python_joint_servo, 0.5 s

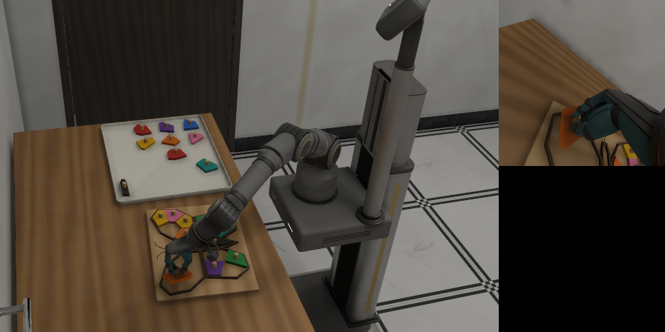R joints -42 50 -4 55 -34 62 77, 564 312 877, 0 0 -100, 91 -42 -1, 4, tips 13 31 104, 21 50 106, 5 45 106. Torso joints 446. Base. Camera 808 1453 2053, -27 -76 -59, -95 29 6
arm.servo_j([-0.740, 0.864, -0.071, 0.964, -0.589, 1.090, 1.350])
arm.gripper.move(0.004)
arm.move_thumb(0.013, 0.031, 0.104)
arm.move_index(0.021, 0.050, 0.106)
arm.move_middle(0.005, 0.045, 0.106)
torso.move(0.446)
base.move(0.000, 0.000, 0.000)

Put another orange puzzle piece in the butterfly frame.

arm.servo_j([-0.805, 0.888, -0.132, 0.996, -0.653, 1.098, 1.466])
arm.gripper.move(0.000)
arm.move_thumb(0.014, 0.035, 0.103)
arm.move_index(0.019, 0.045, 0.103)
arm.move_middle(0.005, 0.044, 0.105)
